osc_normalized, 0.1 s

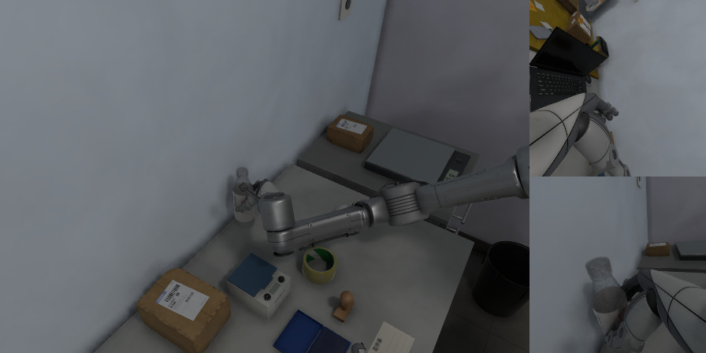R 681 -591 108, 55 -44 -71, -62 -78 0, 51, tips 13 17 134, 25 84 135, 6 83 135, -11 78 131. L 666 25 404, 25 -97 2, -89 -22 40, 104, tips 9 10 133, 25 -112 135, 7 -113 135, -11 -113 131. Camera 752 195 877, -12 -75 -65, -99 16 -1

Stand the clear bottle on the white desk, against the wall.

[0.023, -0.024, -0.016, 0.000, 0.000, 0.000, 0.30, 0.000, 0.000, 0.000, 0.000, 0.000, 0.000, 0.000, 0.000, 0.000, 0.000, 0.000, 0.000, 0.000, 0.000, 0.000, 0.000, 0.000, 0.000, -1.00, 0.000, 0.000, 0.000, 0.000, 0.000, 0.000, 0.000, 0.000, 0.000, 0.000, 0.000, 0.000]
